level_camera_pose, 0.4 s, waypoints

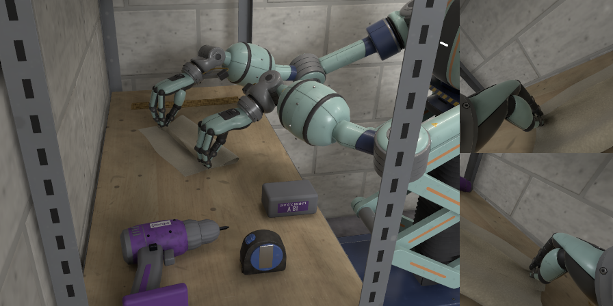R -174 510 1131, -25 94 -23, -81 -34 -48, 0, tips 15 39 124, 22 50 126, 4 48 125, -13 47 122. L -57 511 936, -33 94 -9, 80 33 49, 0, tips 16 -36 125, 21 -49 125, 4 -46 125, -12 -47 122. Camera 534, 0 47 88, 100 0 0
R457627533475594477419466452000t500500500i500500500m500500500r500500500 L486628484467594491580533549000t500500500i500500500m500500500r500500500

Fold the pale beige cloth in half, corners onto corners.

R458628534475594477419466452000t501511496i499492497m500497499 L487628484467594490580534549000t500487496i499509497m500502499
